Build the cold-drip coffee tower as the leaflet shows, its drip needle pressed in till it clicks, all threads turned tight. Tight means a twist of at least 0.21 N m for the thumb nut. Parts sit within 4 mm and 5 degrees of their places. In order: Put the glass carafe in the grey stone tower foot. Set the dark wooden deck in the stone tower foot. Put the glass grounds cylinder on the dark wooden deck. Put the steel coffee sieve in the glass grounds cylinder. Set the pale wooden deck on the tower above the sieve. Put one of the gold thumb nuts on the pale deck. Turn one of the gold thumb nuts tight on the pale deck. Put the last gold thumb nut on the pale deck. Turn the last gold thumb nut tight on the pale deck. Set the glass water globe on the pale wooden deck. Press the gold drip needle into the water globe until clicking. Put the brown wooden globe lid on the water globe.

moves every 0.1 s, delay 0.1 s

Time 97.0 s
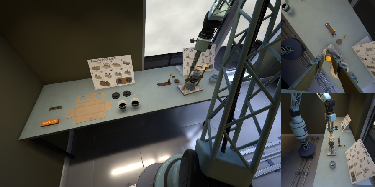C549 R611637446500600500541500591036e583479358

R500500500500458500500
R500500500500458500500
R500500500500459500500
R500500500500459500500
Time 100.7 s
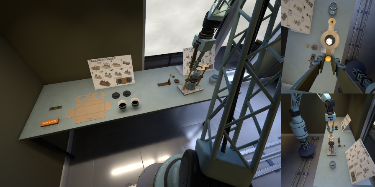C549 R610637446500600500530500405026e583479358

R500500499500542500500
R500500499500543500500
R500500499500543500500
R500500499500543500500
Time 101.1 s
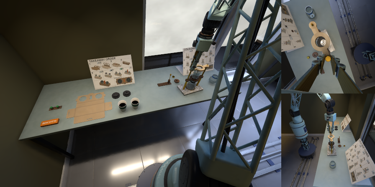C549 R610637446500600500470500404026e583479358

R500500499500543500500
R500500499500544500500
R500500499500543500500
R500500499500543500500
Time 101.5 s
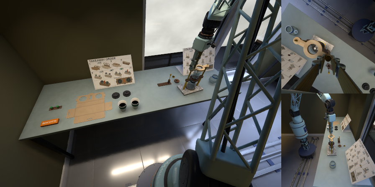C549 R610637446500600500420500440026e583479358

R500500499500543500500
R500500499500543500500
R500500499500543500500
R500500499500543500500
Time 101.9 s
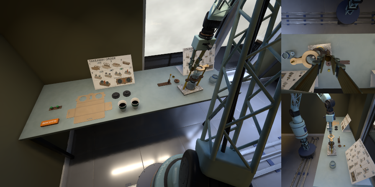C549 R610637446500600500400500497026e583479358

R500500499500543500500
R500500499500543500500
R500500499500544500500
R500500499500544500500
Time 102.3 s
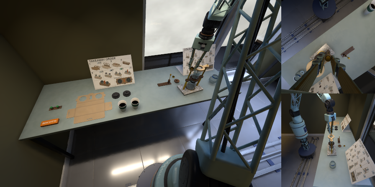C549 R611637446500600500417500556026e583479358

R500500499500543500500
R499500499500543500500
R499500499500543500500
R499500499500543500500
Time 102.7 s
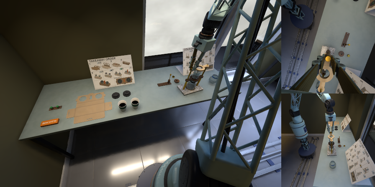C549 R611638446500600500466500594026e583479358

R500500499500543500500
R500500499500543500500
R500500499500542500500
R499500499500539500500
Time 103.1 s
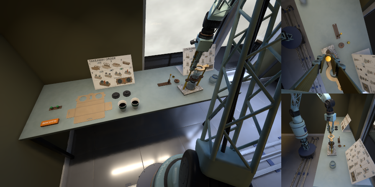C549 R611638446500600500527500596026e583479358

R499500499500535500500
R500500499500530500500
R500500499500525500500
R500500500500521500500
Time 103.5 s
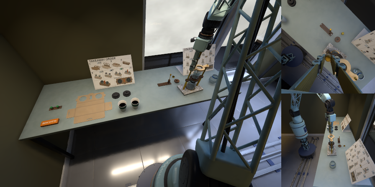C549 R611638446500600500568500574026e583479358

R500500500500519500500
R500500500500518500500
R500500500500518500500
R500499500500517500500
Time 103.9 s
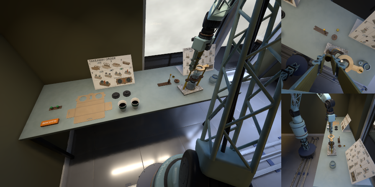C549 R611638446500600500584500554027e583480358

R500499500500517500500
R500499500500517500500
R500499500500518500500
R500499500500518500500
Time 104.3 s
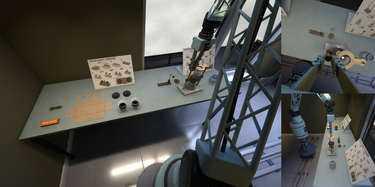C549 R611638446500600500595500532026e583480358

R500499500501518500500
R500499500501518500500
R500498500500518500500
R500498500499518500500
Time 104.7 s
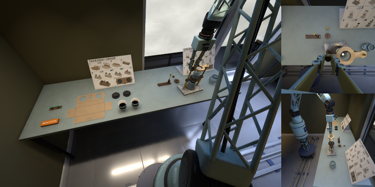C549 R611638446500600501600500508027e583479358

R500498500500517500500
R500498500501511500500
hold
hold
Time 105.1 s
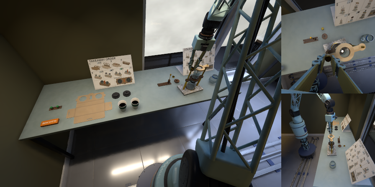C549 R610638446500600501599500489026e583479358

hold
hold
R500498499499500500516
hold
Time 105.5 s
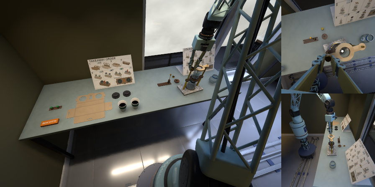C549 R610638446500600500599500489026e583479358

hold
hold
hold
hold
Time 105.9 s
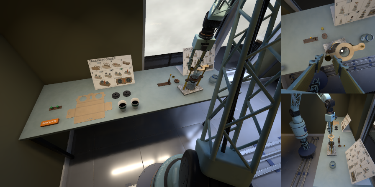C549 R611637446500600500599500489042e583479358

hold
hold
R500488501
R499475503
R495469515500498500500
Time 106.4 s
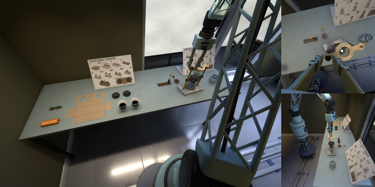C549 R610634446500600500599500489042e583479357

R491477530500496500500
R489499538500490500500
R489518538500484500503
R491530535500481500500
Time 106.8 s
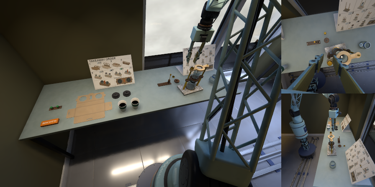C549 R607628458500600500600500499042e580480360

R491534533501481500504
R491534529502481500500
R492535528502481500500
R492536527502481500500
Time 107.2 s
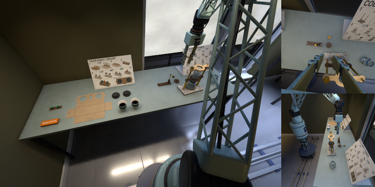C549 R603641471500600499596500527046e580493373

R492537526502481500504
R492536526502480500500
R492537527502480500500
R493537526502481500500
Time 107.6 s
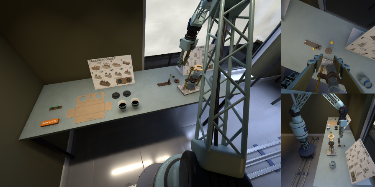C549 R600656482500600498585501552050e579507384

R493537526502481500500
R492539528502482500500
R491541528502484500500
R492541524502490500500
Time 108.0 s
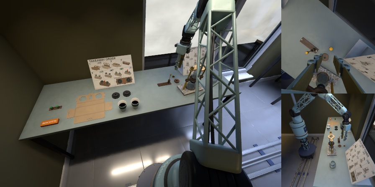C549 R597671493500600498568501573050e578523394

R495537519503496500500
R497530512
R499521505
R500512501
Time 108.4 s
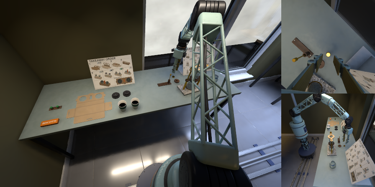C549 R595685499500600499564501577050e577538401

R500506500
hold
hold
hold
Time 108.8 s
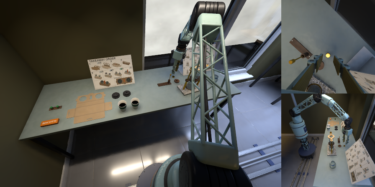C549 R595687499500600500564500577050e577539402

hold
R501510499
R502520499
R502529499
R501528499
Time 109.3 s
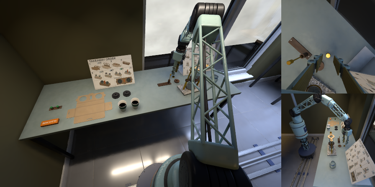C549 R595691499500600500564500577050e578541402

R500524499
R500521500
R500515501
R500512500
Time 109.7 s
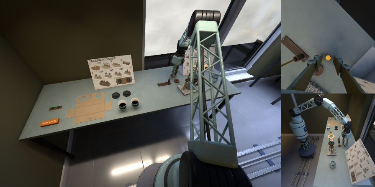C549 R595702499500600500564500577050e578548405

R500507500
hold
hold
R500499500500500500460
